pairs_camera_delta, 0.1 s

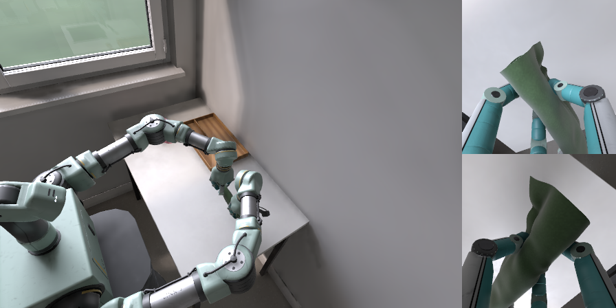R 32 253 992, -11 67 73, -84 34 -43, 16, tips 0 -22 147, 10 7 146, -12 7 146. L -45 150 1074, -11 67 73, 84 -33 43, 15, tips 0 20 146, 12 -7 146, -10 -6 146. Base. Camera 1788, 11 -67 -73

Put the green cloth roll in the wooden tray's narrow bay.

R: position x=+1 y=+0 z=+0 grip=-1 thumb thumb_x=+0 thumb_y=+1 thumb_z=+0 index index_x=+0 index_y=-1 index_z=+0 middle middle_x=+1 middle_y=+0 middle_z=+0 | L: position x=+1 y=+0 z=+0 grip=-1 thumb thumb_x=+0 thumb_y=+0 thumb_z=+0 index index_x=+0 index_y=+0 index_z=+0 middle middle_x=+0 middle_y=+1 middle_z=+0 | base forward=+0 left=+2 turn_left=+0.0
